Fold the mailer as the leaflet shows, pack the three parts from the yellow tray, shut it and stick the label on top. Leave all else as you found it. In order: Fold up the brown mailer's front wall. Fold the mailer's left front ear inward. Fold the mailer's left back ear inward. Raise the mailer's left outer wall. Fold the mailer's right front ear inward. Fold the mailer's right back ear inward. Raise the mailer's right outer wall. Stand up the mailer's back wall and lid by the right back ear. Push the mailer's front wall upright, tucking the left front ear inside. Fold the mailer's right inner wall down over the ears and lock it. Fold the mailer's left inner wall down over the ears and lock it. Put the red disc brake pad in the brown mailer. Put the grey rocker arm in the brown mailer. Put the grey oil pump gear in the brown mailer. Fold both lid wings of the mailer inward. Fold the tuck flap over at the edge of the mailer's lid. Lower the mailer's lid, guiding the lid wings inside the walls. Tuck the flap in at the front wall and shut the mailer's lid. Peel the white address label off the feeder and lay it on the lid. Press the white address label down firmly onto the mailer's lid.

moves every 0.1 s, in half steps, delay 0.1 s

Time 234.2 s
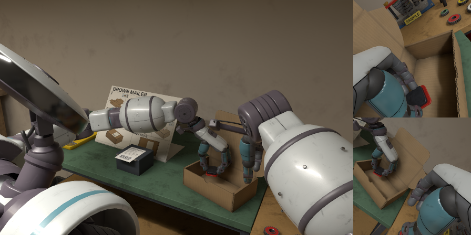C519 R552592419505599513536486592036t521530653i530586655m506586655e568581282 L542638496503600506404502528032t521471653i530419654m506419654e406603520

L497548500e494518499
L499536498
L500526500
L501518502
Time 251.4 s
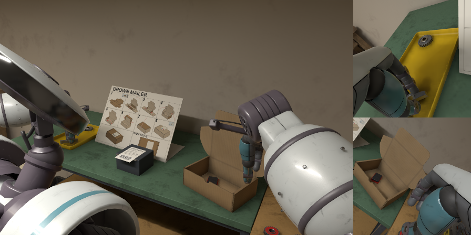C519 R552592419505599513536486592036t521530653i530586655m506586655e568581282 L379643575500600501534501406011t521461653i530431654m506428654e291594485

L553472470500516500500t503477492i499514494m501508496
L577480458500522500500t503476492i499516494
L592480449500526500500i499515494
L604478441500528500500m500509496
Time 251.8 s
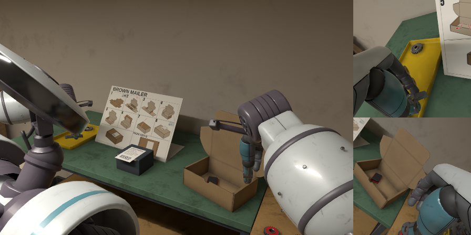C519 R552592419505599513536486592036t521530653i530586655m506586655e568581282 L389636569500600502525502403011t521460653i530431655m506428654e294595488

L610478439498530501500e547512542
L613478437498530501500
L613476437500530500500
L613478437500532500500
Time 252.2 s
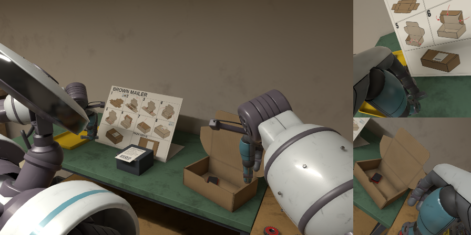C519 R552592419505599513536486592036t521530653i530586655m506586655e568580282 L412631556500600502503502400011t521460653i530431655m505428654e304598497

L612476438499532498500e569512547
L612476438499532498500e576508546
L613476437499530498500e585508547
L613478437500530500500e592508547
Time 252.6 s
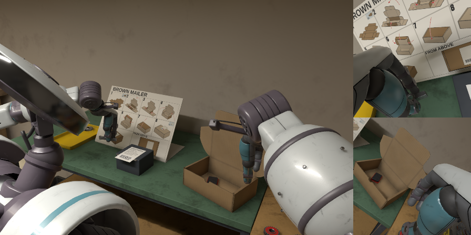C519 R552592419505599513536487592036t521530653i530586655m506586655e568581282 L436626543500600502480502402011t521460653i530431655m505428654e319601507

L613480437498532501500e595508544
L613478437499532498500e600506538
L613480437499530498500e600504535
L612488435500530500500e604504529
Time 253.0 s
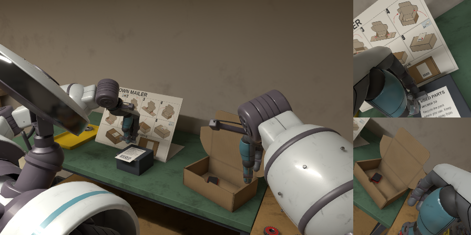C519 R552592419505599513536487592036t521530653i530586655m506586655e568581282 L460622530500600501459501409011t521460653i530431655m505428654e339603516

L612496435500532500500e604508524
L613498437499532498500e605508518
L613500437499532498500e604506514
L613498437500532497500e604504508
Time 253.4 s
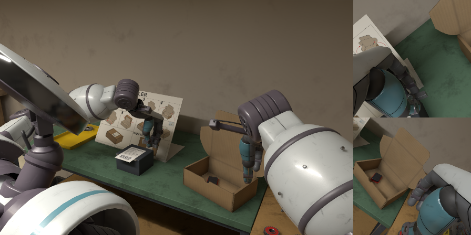C519 R552592419505599513536487592036t521530653i530586655m506586655e568581282 L484620516500600501439501421011t521460653i530431655m505428654e362604522

L613498437500532497500e605504503
L613500437499530498500e607504499
L613500437499530498500e606502494
L615502435500532497500e602502490
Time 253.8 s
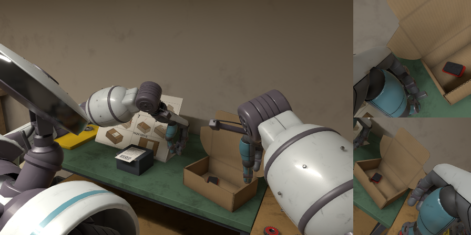C519 R552592419505599513536487592036t521530653i530586655m506586655e568580282 L505620504500600501424501435011t521460653i530431655m505428654e385604523

L613500437502532499500e603500484
L612498438500530497500e603500478
L610500439499530498500e598500475
L601502444499528498500e593500471
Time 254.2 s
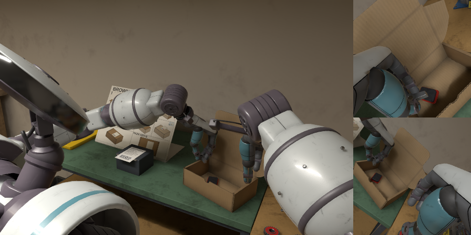C519 R552592419505599513536487592036t521530653i530586655m506586655e568580282 L532620489500600501410501456011t521460653i530431655m505428654e408603519

L589500451500524497500e578500473
L568508463500518497500e556504478
L547518475500514497500
L525532490
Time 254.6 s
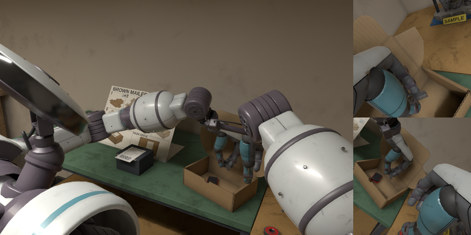C519 R552592419505599513536487592036t521530653i530586655m506586655e568581282 L551621478500600500404500473011t521460653i530431655m505428654e426603514

L509542498
L501530502
hold
hold
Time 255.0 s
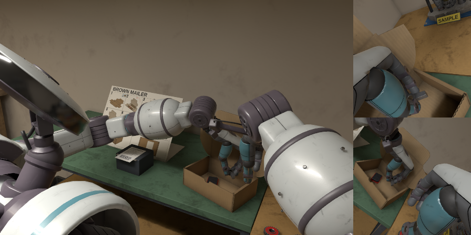C519 R552592419505599513536487592036t521530653i530586655m506586655e568581282 L555628477501600500403501476011t521460653i530431655m505428654e427607512

hold
L502520499
L503542497
L502560499
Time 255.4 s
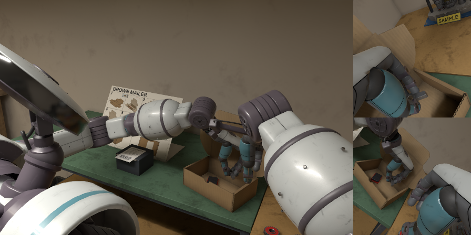C519 R552592419505599513536486592036t521530653i530586655m506586655e568581282 L555629477502600500403502476011t521460653i530431655m505428654e427608512

L501560502e492526499
L500556500
L500546500
L499536498
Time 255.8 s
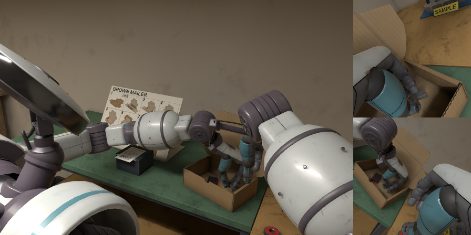C519 R552592419505599513536486592036t521530653i530586655m506586655e568581282 L555640477501600500403501476011t521460653i530431655m505428654e426614512

L500526500
L500518500
L498514501
L498508501
